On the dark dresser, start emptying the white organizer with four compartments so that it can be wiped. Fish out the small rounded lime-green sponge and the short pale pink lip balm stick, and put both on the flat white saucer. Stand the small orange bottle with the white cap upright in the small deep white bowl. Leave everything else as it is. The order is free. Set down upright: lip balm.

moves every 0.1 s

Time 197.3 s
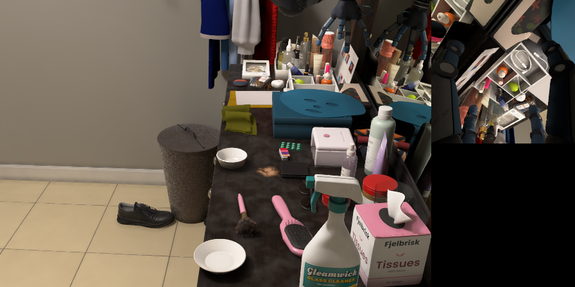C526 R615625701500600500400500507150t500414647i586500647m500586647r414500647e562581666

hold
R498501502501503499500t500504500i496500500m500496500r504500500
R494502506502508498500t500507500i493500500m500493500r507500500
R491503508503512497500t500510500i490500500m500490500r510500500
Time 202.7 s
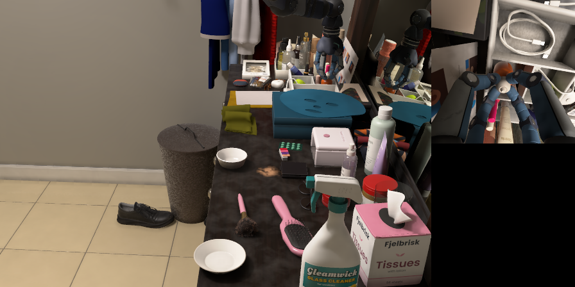C526 R607659713501600500422501563018t500483646i517500646m500517646r483500646e556583671

hold
R500498500t500511494
R500492500e501492500
R500484500e501482500
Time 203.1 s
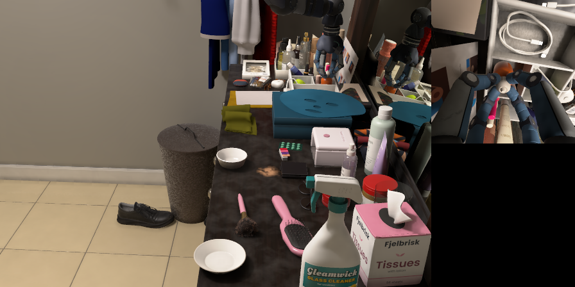C526 R607656713500600500422501563018t500483646i517500646m500517646r483500646e556582671

R501478500e501478500
R500477499e500479500
R500480500e501479500
R500488501e501485500
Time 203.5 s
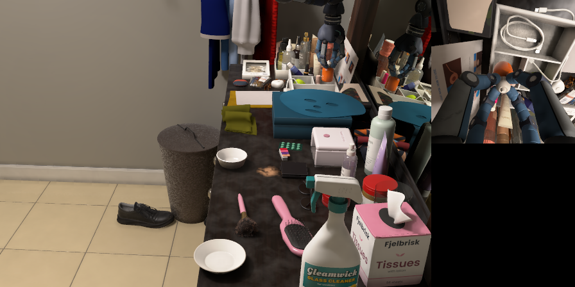C526 R607647713501600500422501563018t500483646i517500646m500517646r483500646e556572671

R500496500
hold
R500499500
Ri483498491m500482490r517501491
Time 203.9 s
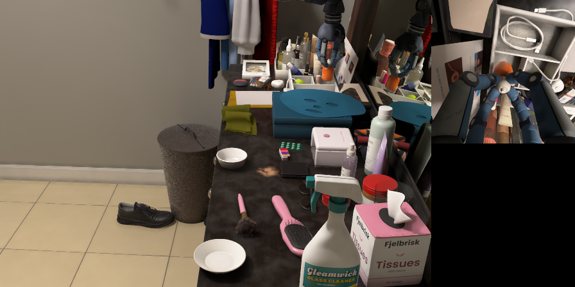C526 R607647713501600500422501563018t500483646i517500646m500517646r483500646e556571671

hold
R500495500500501500500
R499483499500505501500e499504494
R497472493500509501500
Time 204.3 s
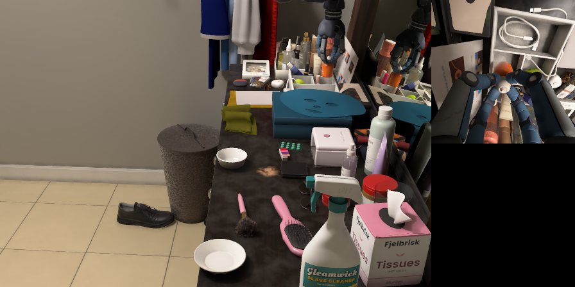C526 R606642712500600500426500567018t500483646i517500646m500517646r483500646e556572670

R492466481500512500500
R485470471500513500500
R480482460500512500500
R478493454502510498500
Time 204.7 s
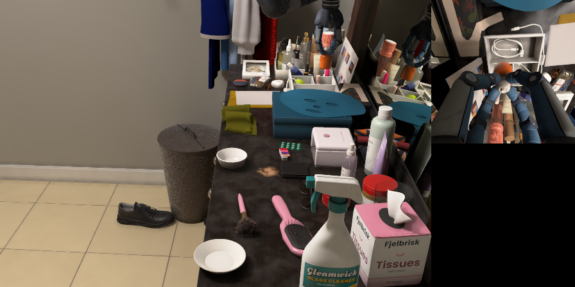C526 R600631698502600501439500579018t500483646i517500646m500517646r483500646e549582660

R476499452503509496500
R476500453504508494500
R476500453504508494500
R476501453503508495500
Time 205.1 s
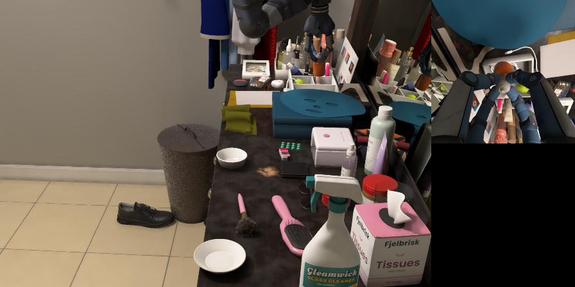C526 R589631677511599507450500586018t500483646i517500646m500517646r483500646e532593643

R477501453501508496500
R477500453500509497500
R477500454500509498500
R477500454499509499500
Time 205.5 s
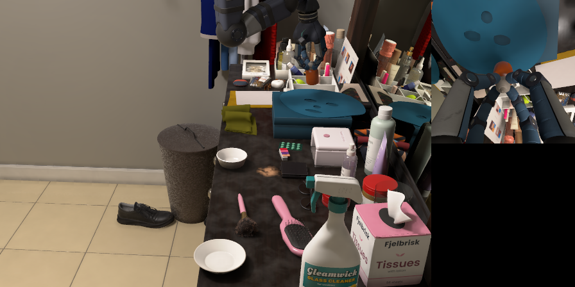C526 R579631656516599506462500592018t500483646i517499646m500517646r483500646e514597632

R478500454498508500500
R478500454498508501500
R478500454497509501500
R477501454497509501500
